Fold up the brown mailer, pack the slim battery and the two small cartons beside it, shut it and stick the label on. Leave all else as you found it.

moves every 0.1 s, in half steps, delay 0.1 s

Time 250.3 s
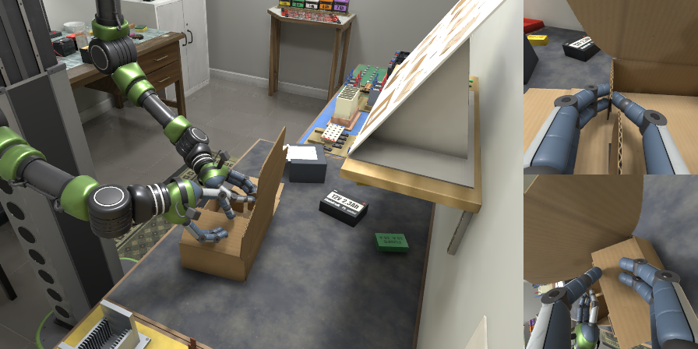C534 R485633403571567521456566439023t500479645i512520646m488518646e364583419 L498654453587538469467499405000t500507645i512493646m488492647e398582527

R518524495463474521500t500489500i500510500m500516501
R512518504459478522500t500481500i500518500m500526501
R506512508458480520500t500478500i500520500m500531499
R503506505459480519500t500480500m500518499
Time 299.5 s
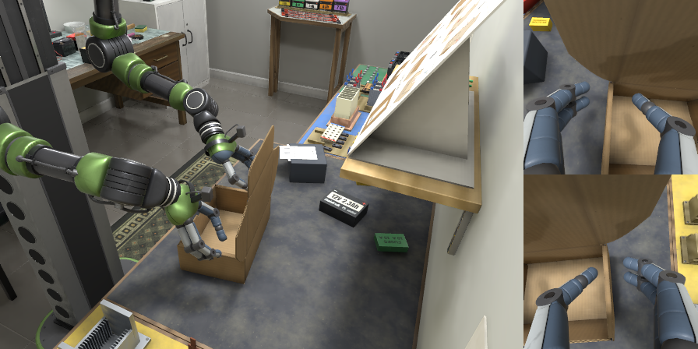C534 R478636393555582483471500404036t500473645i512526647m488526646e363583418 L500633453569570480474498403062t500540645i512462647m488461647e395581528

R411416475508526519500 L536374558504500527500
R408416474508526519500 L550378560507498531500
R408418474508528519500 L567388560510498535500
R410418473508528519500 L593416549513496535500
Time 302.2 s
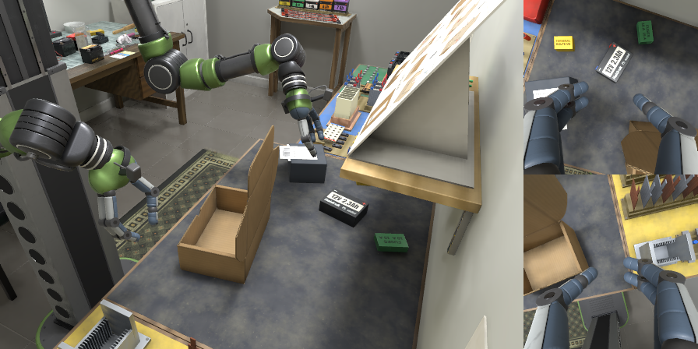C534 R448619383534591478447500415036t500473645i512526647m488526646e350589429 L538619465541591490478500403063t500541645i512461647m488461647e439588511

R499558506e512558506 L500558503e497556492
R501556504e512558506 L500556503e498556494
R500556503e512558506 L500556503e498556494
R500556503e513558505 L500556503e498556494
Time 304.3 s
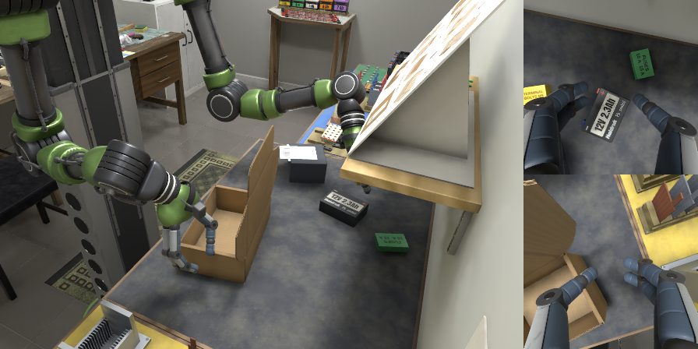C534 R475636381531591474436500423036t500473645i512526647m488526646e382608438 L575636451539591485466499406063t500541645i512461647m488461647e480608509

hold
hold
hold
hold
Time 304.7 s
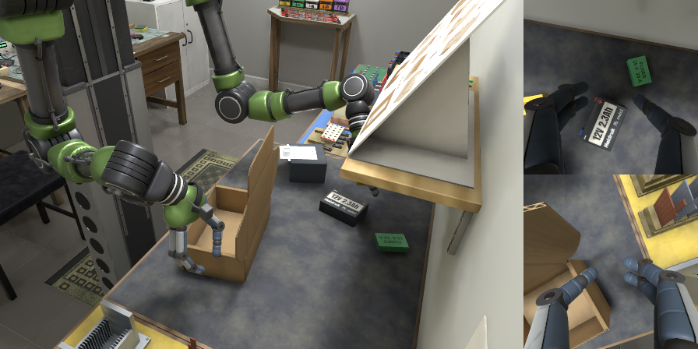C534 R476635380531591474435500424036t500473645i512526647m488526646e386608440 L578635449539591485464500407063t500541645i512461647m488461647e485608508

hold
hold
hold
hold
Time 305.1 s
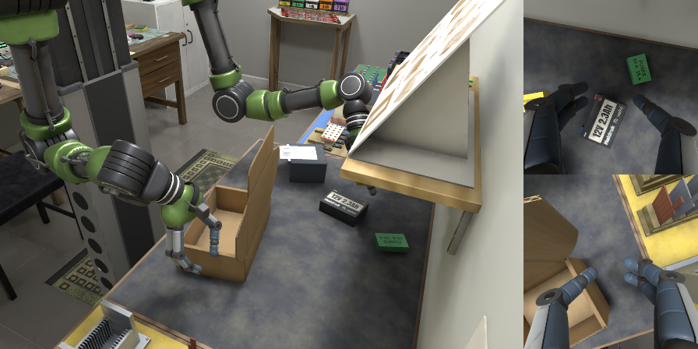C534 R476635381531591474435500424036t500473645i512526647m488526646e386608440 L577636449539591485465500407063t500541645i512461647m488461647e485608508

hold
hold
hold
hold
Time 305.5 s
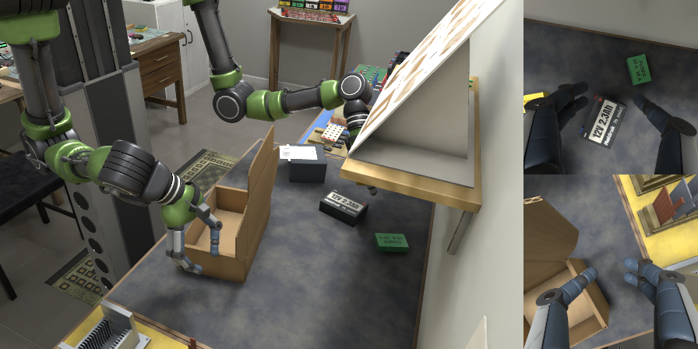C534 R476635381531591474435500424036t500473645i512526647m488526646e386608440 L577635449539591485465500407063t500541645i512461647m488461647e485608508

hold
R500500503 L495504482497496500500
L491512460497492500500
L492538444498484504500
L501564438499478508500
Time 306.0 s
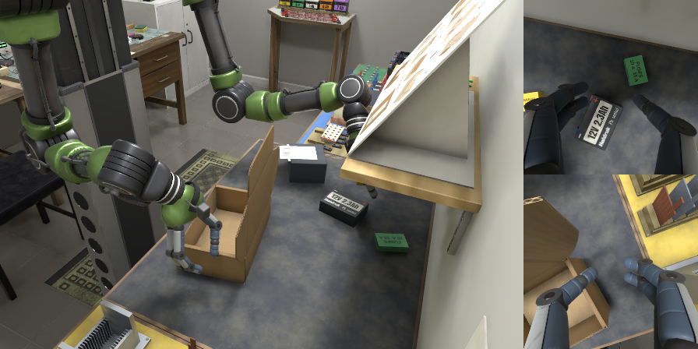C534 R476635380531591474435500424036t500473645i512526647m488526646e386608440 L577636446540591485467499406063t500541645i512461647m488461647e484608508

L512582440502474516500
L521586443502470520500
L530576442504470524500
L536560440507472524500
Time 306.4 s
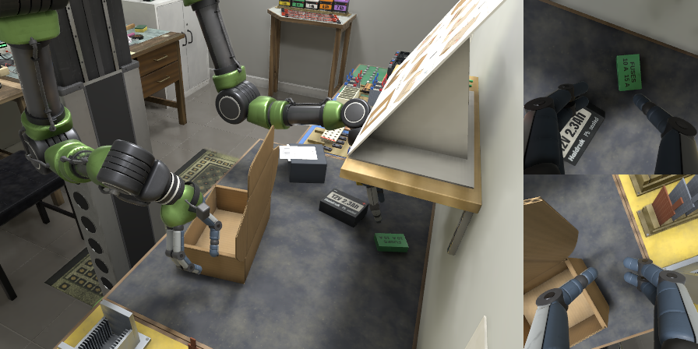C534 R476635380531591474435500424036t500473645i512526647m488526646e386608440 L579649436533594491481498402063t500541645i512461647m488461647e488606503

L539538441507478520500
L535522446505484514500
L525510466
L512504482501496504500
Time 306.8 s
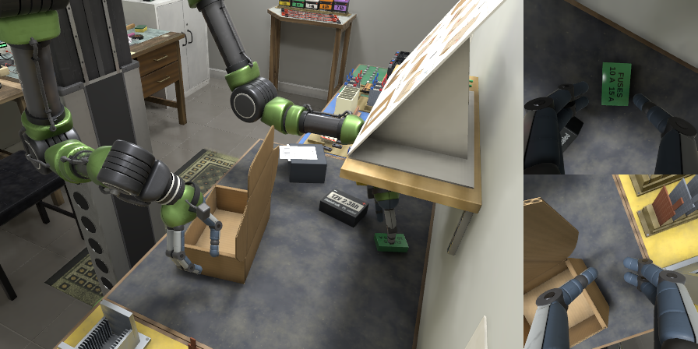C534 R476635380531591474435500424036t500473645i512526647m488526646e386608440 L584655426523597499493500400063t500541645i512461647m488461647e499600494

hold
hold
hold
hold
L504516502
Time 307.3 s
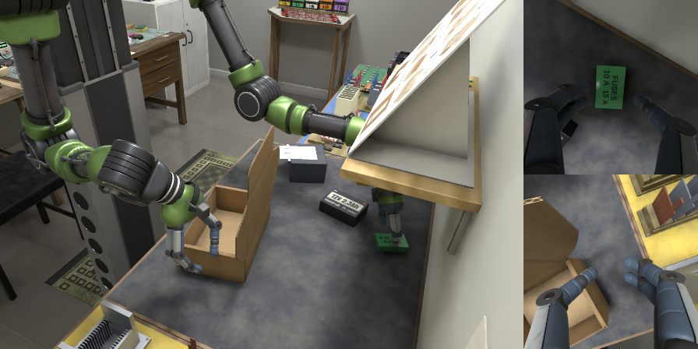C534 R476635381531591474435500424036t500473645i512526647m488526646e386608440 L585655425522597499495500400063t500541645i512461647m488461647e501598492

L510532503500498500500
L512544504500496500500
L511546502
L507534503499496498500
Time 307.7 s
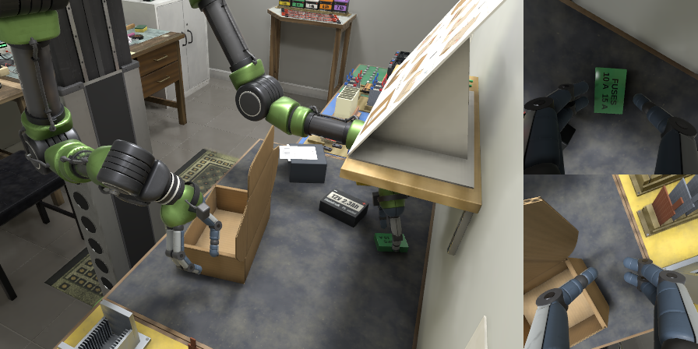C534 R476635380531591474435500424036t500473645i512526647m488526646e386608440 L587660425522598500496500400063t500541645i512461647m488461647e503597491

hold
hold
Lt500496500i500504500m500504500
Lt500495500i500505500m500505500
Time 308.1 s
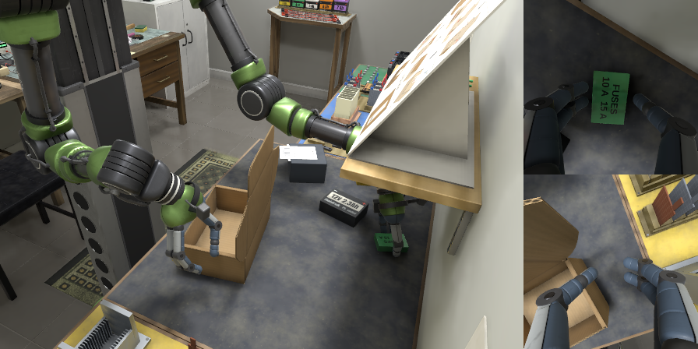C534 R476635380531591474435500424036t500473645i512526647m488526646e386608440 L588663424523597499497500400063t500541645i512461647m488461647e503597491

Lt500495500i500505500m500505500
Lt500495500i500505500m500505500
Lt500495500i500505500m500505500
Lt500495500i500505500m500505500
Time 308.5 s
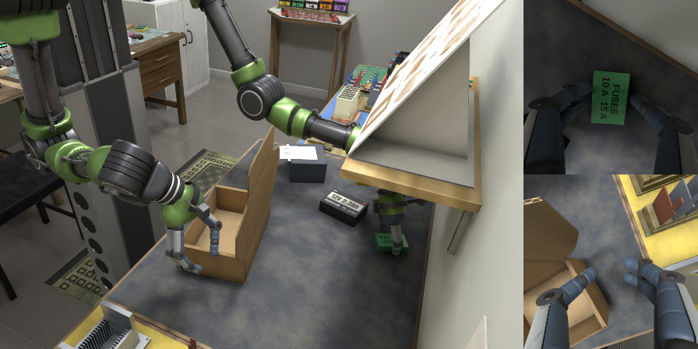C534 R476635380531591474435500424036t500473645i512526647m488526646e386608440 L588663424523597499497500400053t500535645i512466647m488466647e503597491

Lt500495500i500505500m500505500
Lt500496500i500505500m500505500
Lt500499500i500501500m500501500
Lt500496499i500503499m500503499
Lt500493499i500505499m500505499
hold
Lt500493499i500506499
Lm500506499
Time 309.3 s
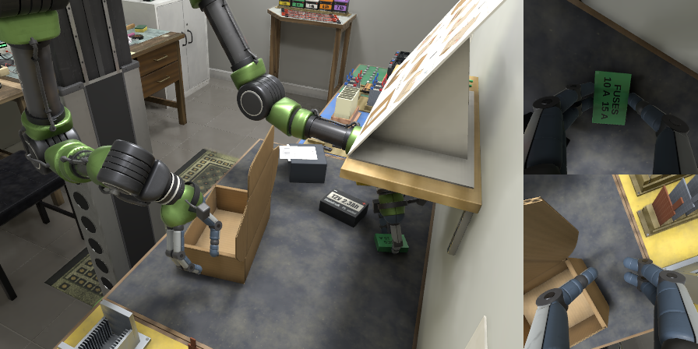C534 R476635380531591474435500424036t500473645i512526647m488526646e386608440 L588663424523597499497500400043t500531645i512471647m488471647e503597491

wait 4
L498498504
hold
hold
L498500501
hold
hold
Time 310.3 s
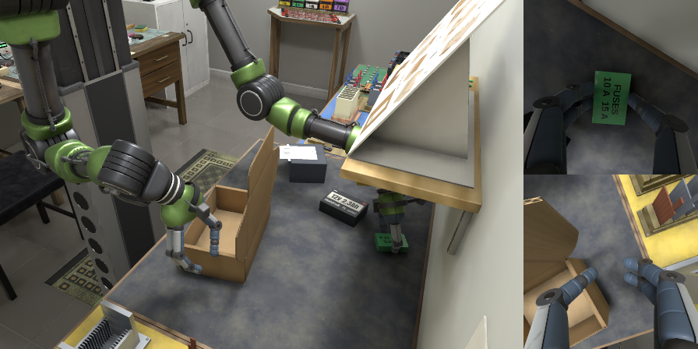C534 R476635380531591474435500424036t500473645i512526647m488526646e386608440 L587663424523597499497500400043t500531645i512471647m488471647e503597491

hold
L500486503
L496472505
L482456515493498497500
L462444526488496494500
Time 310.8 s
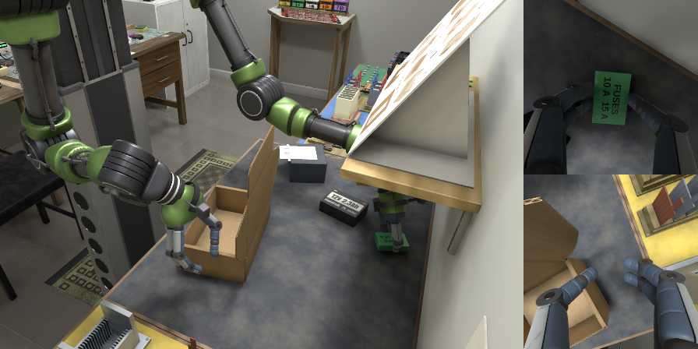C534 R476635380531591474435500424036t500473645i512526647m488526646e386608440 L587661424523597499497500400043t500531645i512471647m488471647e503597491

L433432533483494490500
L410420529480492485500
L394414516478492483500
L387410503481494484500
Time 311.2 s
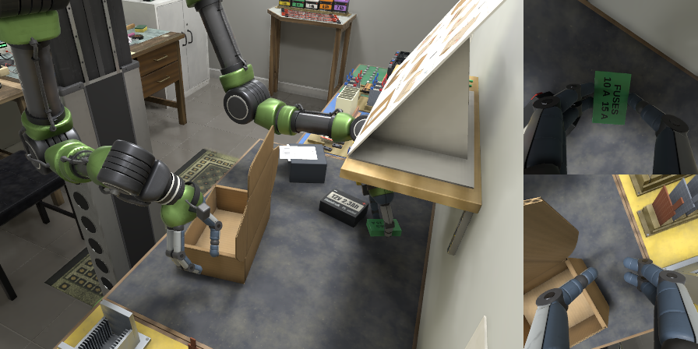C534 R476635380531591474435500424036t500473645i512526647m488526646e386608440 L579651428528596493500492400043t500531645i512471647m488471647e491604499

L388410486484496484500
L390410472486496488500
L394410460490498490500
L398410452491498491500
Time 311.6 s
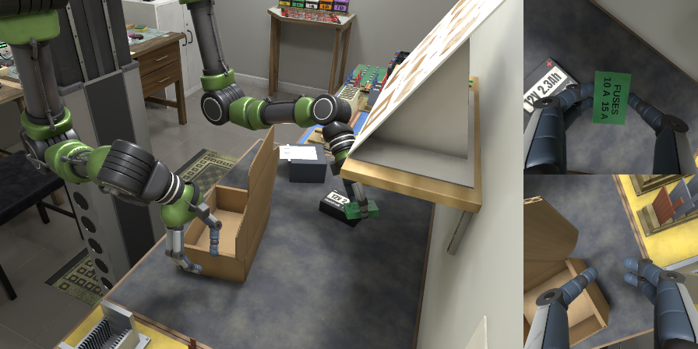C534 R476635380531591474435500424036t500473645i512526647m488526646e386608440 L560634425537591484502482402043t500531645i512471647m488471647e473610507

L402412447494500492500
L403412441495500493500
L405412438497500495500
L405412435498500497500
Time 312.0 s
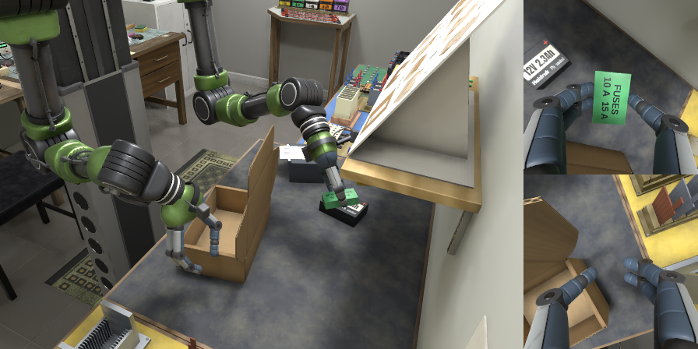C534 R476635380531591474435500424036t500473645i512526647m488526646e386608440 L546622418541589482501479402043t500531645i512471647m488471647e470610507

L405414435499502496500
L406414432
L406414432500504497500
L406412432502504496500
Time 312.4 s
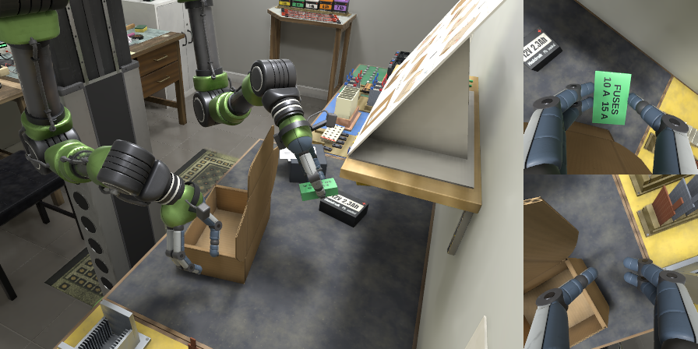C534 R476635380531591474435500424036t500473645i512526647m488526646e386608440 L531608406543588481500479402043t500531645i512471647m488471647e471609500

L406414432503504498500
L406414432504504499500
L404414433506504498500
L402414434507506500500
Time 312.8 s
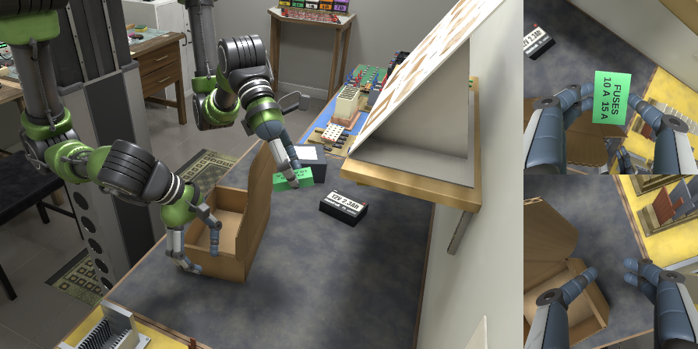C534 R476635380531591474435500424036t500473645i512526647m488526646e386608440 L514592393544588482497481402043t500531645i512471647m488471647e471604483

L400414438510508500500
L398416445513510501500
L393422466520514503500
L393436494523516506500
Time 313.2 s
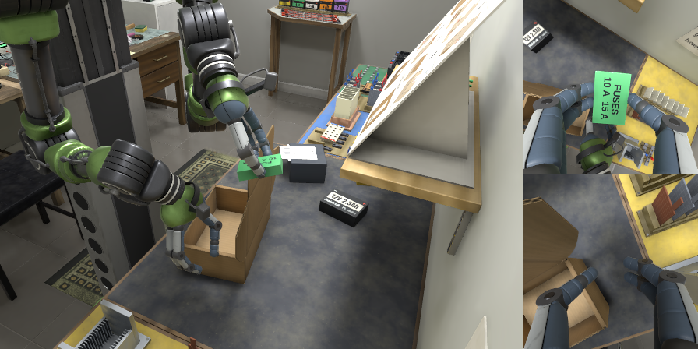C534 R476635380531591474435500424036t500473645i512526647m488526646e386608440 L500580384544588485494486401043t500531645i512471647m488471647e468598470

L415472543527518508500
L445514585527518508500
L478550611525516507500
L499572620520514508500
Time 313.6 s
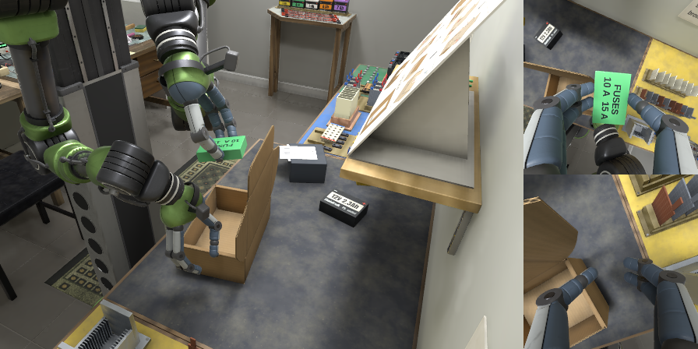C534 R476635380531591474435500424036t500473645i512526647m488526646e386608440 L486574387541591493485499401043t500531645i512471647m488471647e464593462

L512586618517510507500
L516596613515508507500
L518604605513508505500
L519610599511506505500
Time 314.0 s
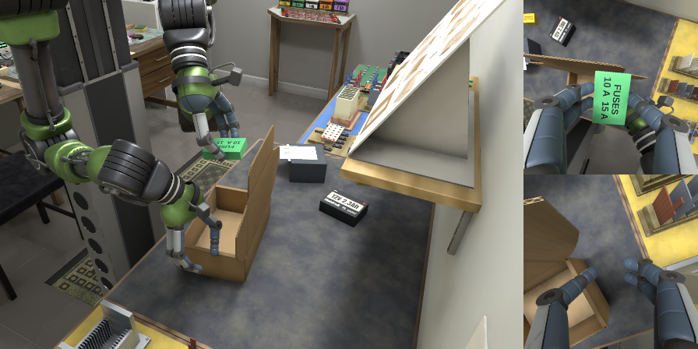C534 R476635381531591474436500424036t500473645i512526647m488526646e386608440 L486586406537593500478508403043t500531645i512471647m488471647e465602477

L520614594508504504500
L521618588507502503500
L519624579
L519628572
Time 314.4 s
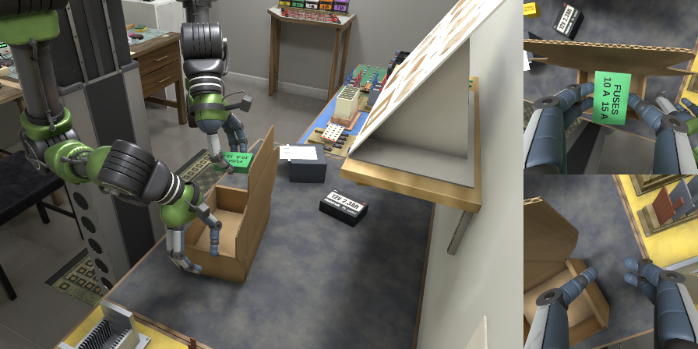C534 R476635380531591474435500424036t500473645i512526647m488526646e386608440 L490604420535594503475513404043t500531645i512471647m488471647e464610499

L517634562
L514638554
L511642544
L508640536
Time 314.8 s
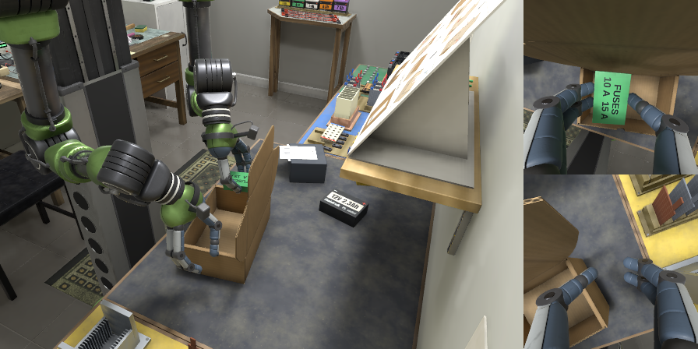C534 R476635380531591474435500424036t500473645i512526647m488526646e386608440 L493627431535594505475514404043t500531645i512471647m488471647e459611525

L506624525
L504604517
L501584509
L499572506
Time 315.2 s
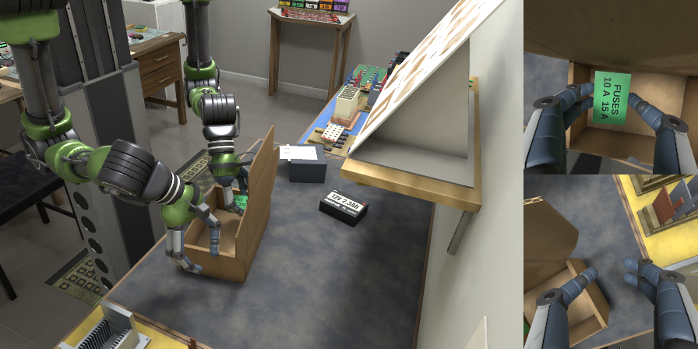C534 R476635380531591474435500424036t500473645i512526647m488526646e386608440 L494645435535594505475514404043t500531645i512471647m488471647e457610532

L499566506
L499562506
L500552503
L500538503
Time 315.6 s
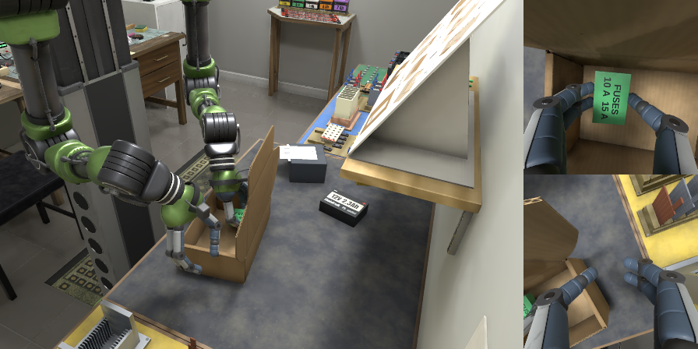C534 R476635380531591474435500424036t500473645i512526647m488526646e386608440 L494656435535594505475514404043t500531645i512471647m488471647e456610535

L500522503
L500512503
hold
hold
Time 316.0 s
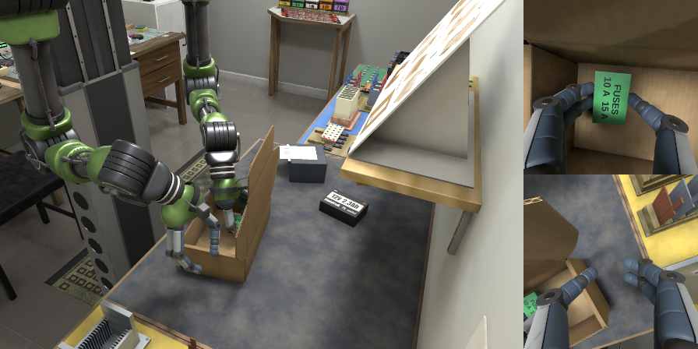C534 R476635380531591474435500424036t500473645i512526647m488526646e386608440 L494661435535594505475514404043t500531645i512471647m488471647e456610535

hold
L500500503t500495499i500504499m500504499
L500498503t500498500i500501500m500501500
Lt500501500i500499500m500499500
Lt500502500i500498500m500498500
Lt500503500i500497500m500497500
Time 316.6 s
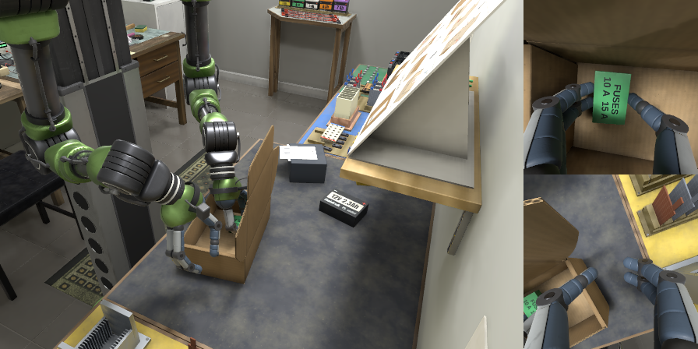C534 R476635380531591474435500424036t500473645i512526647m488526646e386608440 L494660435535594505475514404045t500531646i512470647m488470647e456610535

L500498503t500504500i500496500m500496500
L498486504t500503500
L493470505
L489458505
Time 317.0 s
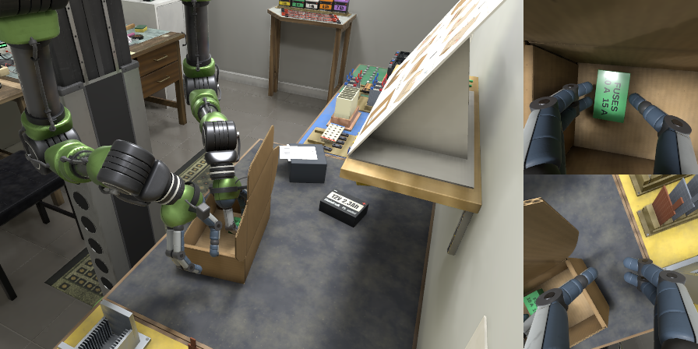C534 R476635380531591474435500424036t500473645i512526647m488526646e386608440 L493660435535594505475514404052t500535646i512466647m488466647e456610535

L487450506t500504500i500496500m500496500
L491436509t500512500i500488500m500488500
L496420512
L504400527
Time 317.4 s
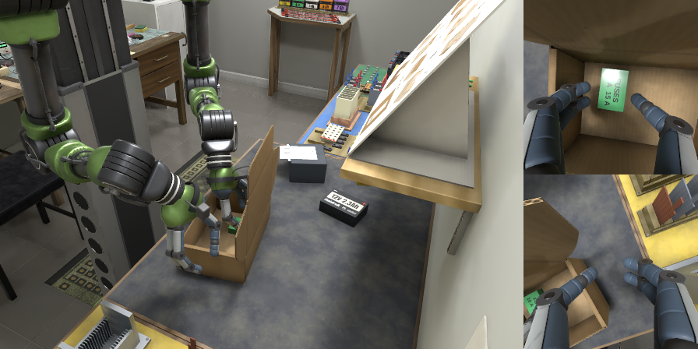C534 R476635380531591474435500424036t500473645i512526647m488526646e386608440 L492652436535594504475514404061t500539646i512462647m488462647e457610535

L509390547501500502500
L516402579502500503500
L524426608502500506500
L535462629503500508500
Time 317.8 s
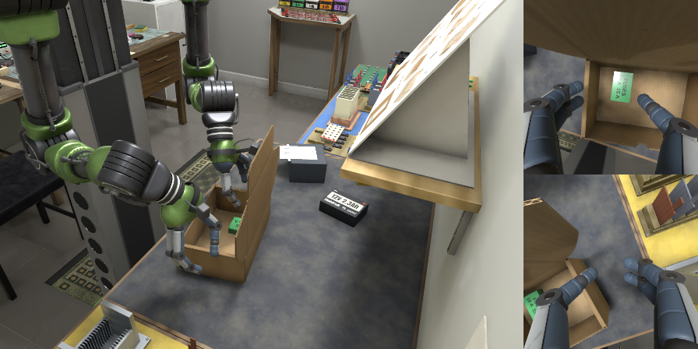C534 R476635380531591474435500424036t500473645i512526647m488526646e386608440 L493635441534594504475514404076t500547646i512454647m488454647e455609537

L545494637502498510500
L555518637502498510500
L565532630504496512500
L581536622502496513500
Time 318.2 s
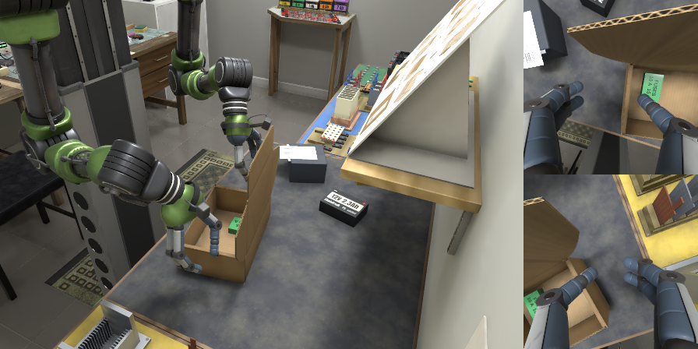C534 R476635381531591474435500424036t500473645i512526647m488526646e386608440 L499631462529596505474513404076t500547646i512454647m488454647e442605545

L597536610502494513500
L614532596500494514500
L626526582500492514500
L638518567499492516500
